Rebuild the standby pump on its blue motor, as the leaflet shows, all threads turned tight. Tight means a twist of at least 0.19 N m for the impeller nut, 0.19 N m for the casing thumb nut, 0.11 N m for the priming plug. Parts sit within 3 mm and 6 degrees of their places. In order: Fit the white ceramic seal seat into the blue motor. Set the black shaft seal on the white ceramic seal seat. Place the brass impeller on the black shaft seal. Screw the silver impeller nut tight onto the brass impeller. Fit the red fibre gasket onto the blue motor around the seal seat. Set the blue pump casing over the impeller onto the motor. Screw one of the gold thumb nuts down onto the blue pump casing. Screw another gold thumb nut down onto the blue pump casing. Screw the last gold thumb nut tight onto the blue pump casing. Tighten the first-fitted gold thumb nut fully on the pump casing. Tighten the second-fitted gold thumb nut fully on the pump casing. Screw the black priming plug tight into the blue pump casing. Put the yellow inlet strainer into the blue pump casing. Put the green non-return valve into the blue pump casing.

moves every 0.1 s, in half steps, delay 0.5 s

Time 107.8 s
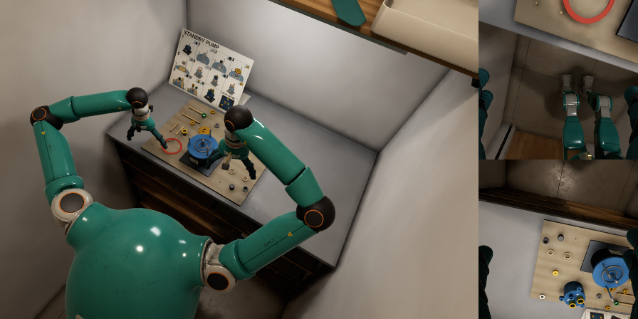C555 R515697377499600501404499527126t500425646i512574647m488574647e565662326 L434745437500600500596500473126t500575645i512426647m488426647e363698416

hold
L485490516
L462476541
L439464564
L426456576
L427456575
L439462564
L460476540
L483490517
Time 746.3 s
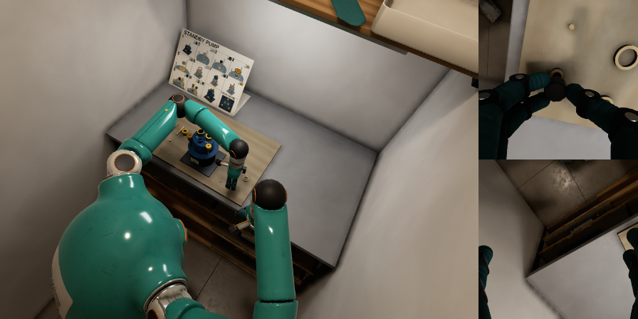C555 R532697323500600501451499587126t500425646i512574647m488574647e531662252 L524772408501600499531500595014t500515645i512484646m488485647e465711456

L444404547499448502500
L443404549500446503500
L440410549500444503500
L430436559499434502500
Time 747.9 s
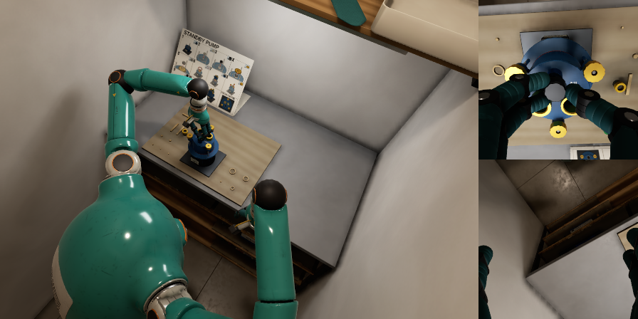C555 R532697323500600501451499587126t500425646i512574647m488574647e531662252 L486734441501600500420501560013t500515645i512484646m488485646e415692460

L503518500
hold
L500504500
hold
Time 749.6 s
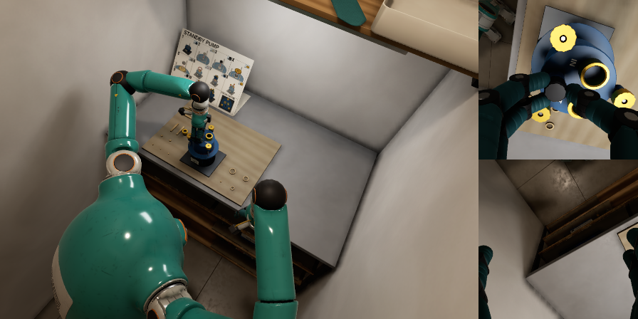C555 R532697323500600501451499587126t500425646i512574647m488574647e531662252 L487737441501600499550500587013t500515645i512484646m488485646e416693461

L498504499501620498500i500510497m500509497
L498502499500620500500
L500502500500622500500
L499504502500622500500
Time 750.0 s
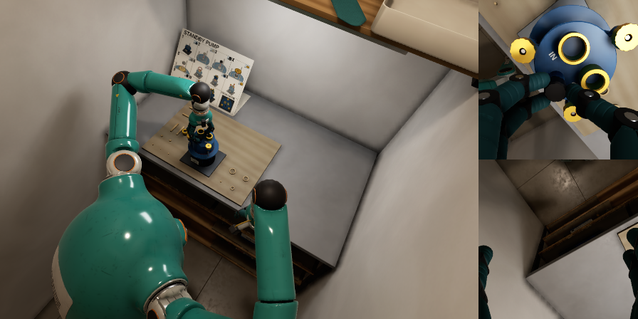C555 R532697323500600501451499587126t500425646i512574647m488574647e531662252 L488737440500600499599500515013t500515645i512484646m488485646e417694461

L499504502501620498500e496500499
L499502502500620500500
L499502502500620500500
L499504502500620500500
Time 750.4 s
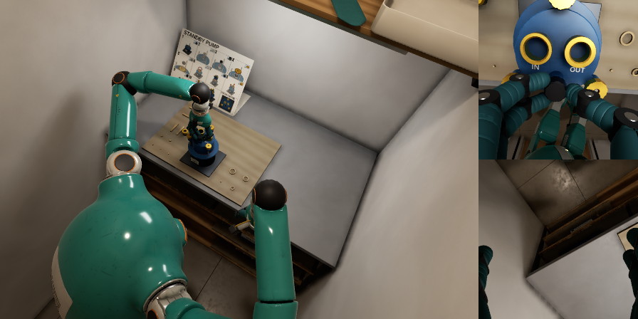C555 R532697323500600501451499587126t500425646i512574647m488574647e531662252 L487737440500600499574499433013t500515645i512484646m488485646e417695461

L499502502501622498500e496500499
L500502503500622500500
L500502503500620500500
L500502503500620500500
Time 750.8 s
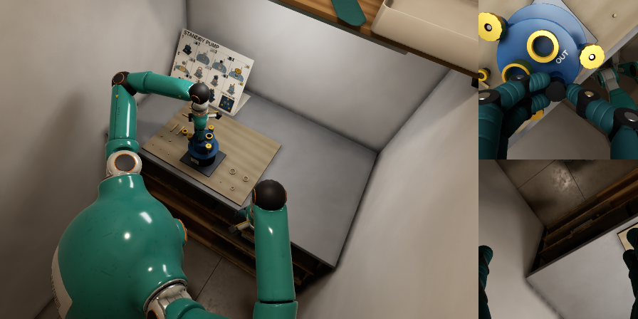C555 R532697323500600501451499587126t500425646i512574647m488574647e531662252 L487737440500600500495500400013t500515645i512484646m488485646e417695461

L500502503500620500500e498498499
L502502501500614500500
L502502501500570500500
L502502501500526500500
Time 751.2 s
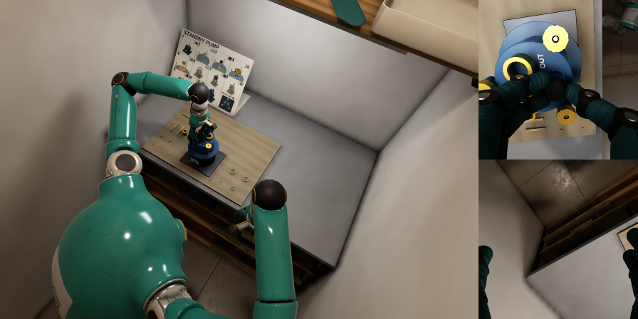C555 R532697323500600501451499587126t500425646i512574647m488574647e531662252 L486737440500600500419500442013t500515645i512484646m488485646e416696462

hold
hold
L503502500500500500500t500490496i500507498m500507498
Lt500497498i500502499m500502499
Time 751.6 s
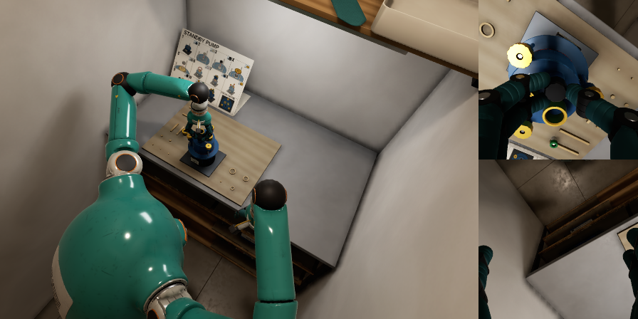C555 R532697323500600501451499587126t500425646i512574647m488574647e531662252 L486737441500600500401500512013t500515645i512484646m488485646e416696461

Lt500501500i500499500m500499500
Lt500502500i500498500m500498500
L500502500t500503500i500496500m500496500
L500502500t500503500i500496500m500496500
hold
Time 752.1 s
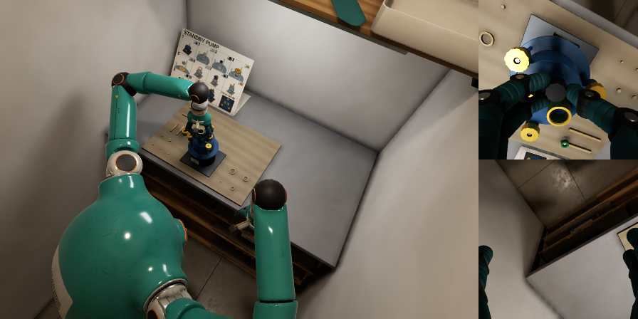C555 R532697323500600501451499587126t500425646i512574647m488574647e531662252 L486737441500600500401500514015t500517645i512484646m488485646e416696462

Lt500502500i500499500
L500500500500492500500m500499500
L500500500500450500500
L500500497500406500500
L500500497500384500500
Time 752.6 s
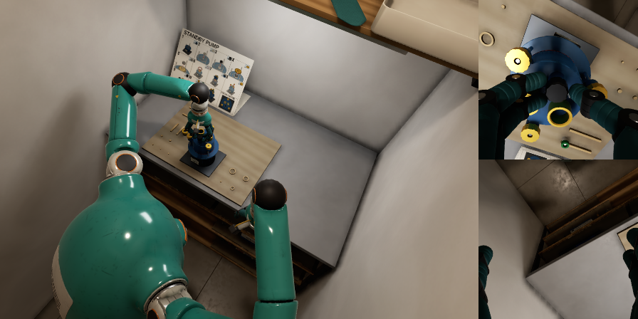C555 R532697323500600501451499587126t500425646i512574647m488574647e531662252 L487738441500600500401500514022t500520646i512480646m488481646e416696462

L501500498500380500500
L501500498498378499500
L501500498498378499500e497492497
L501500498500380500500
